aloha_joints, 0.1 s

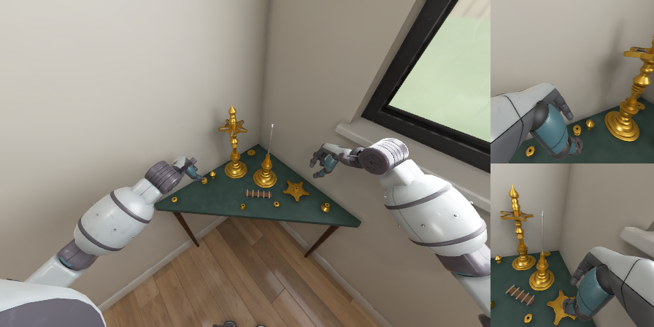R joints 27 47 -18 120 49 -69 37, 615 -231 265, -1 33 -94, 100 9 2, 19, tips 22 31 153, 23 85 155, 9 55 93. L joints 15 44 -19 122 12 -70 88, 611 278 180, 30 -37 -88, -76 -65 1, 26, tips 21 -26 153, 22 -91 155, 9 -54 93. Torso joints 546. Base. Head 6 48. Camera 136 8 804, 67 7 -74, 10 -100 0
[0.263, 0.763, -0.337, 2.130, 0.212, -1.230, 1.530, 0.22, 0.021, -0.026, 0.153, 0.022, -0.091, 0.155, 0.009, -0.054, 0.093, 0.477, 0.820, -0.308, 2.088, 0.847, -1.204, 0.639, 0.16, 0.022, 0.031, 0.153, 0.023, 0.085, 0.155, 0.009, 0.055, 0.093, 0.546, 0.000, 0.000, 0.000, 0.100, 0.839]

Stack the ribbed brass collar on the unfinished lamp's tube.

[0.260, 0.666, -0.345, 2.078, 0.048, -1.299, 1.627, 0.22, 0.021, -0.025, 0.153, 0.021, -0.090, 0.155, 0.008, -0.054, 0.093, 0.382, 0.938, -0.215, 2.139, 0.967, -1.168, 0.580, 0.15, 0.022, 0.030, 0.153, 0.023, 0.085, 0.155, 0.009, 0.055, 0.093, 0.547, 0.000, 0.000, 0.000, 0.098, 0.839]
